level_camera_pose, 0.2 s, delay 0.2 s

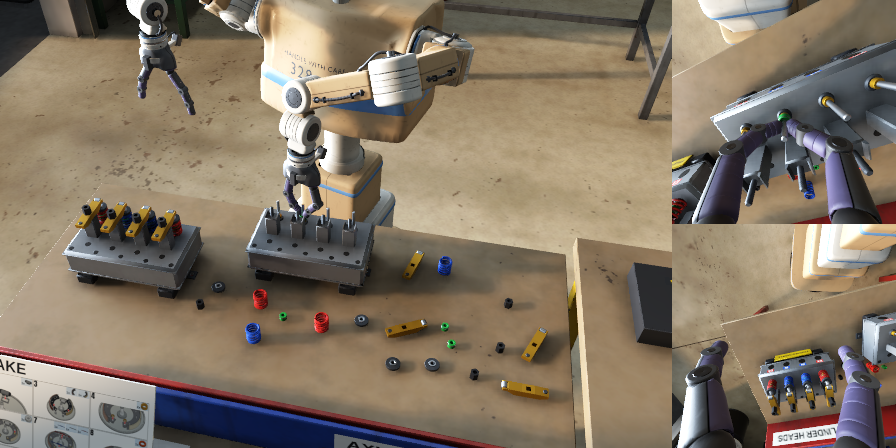R -398 844 1328, 0 100 0, 88 0 -47, 126, tips 0 -74 146, 0 74 147. L -71 1012 1127, -1 100 0, 84 0 -54, 1, tips 0 10 145, 0 -8 144. Base. Camera 1142, 0 68 73, 100 -1 0
R401711582500600500588500453126t500500500i500500500 L482753532499600500584500446001t500500500i500500500 B500500500

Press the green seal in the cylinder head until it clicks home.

R400711582500600500588500453126 L483748531500600500584500446008t500505500i500496500
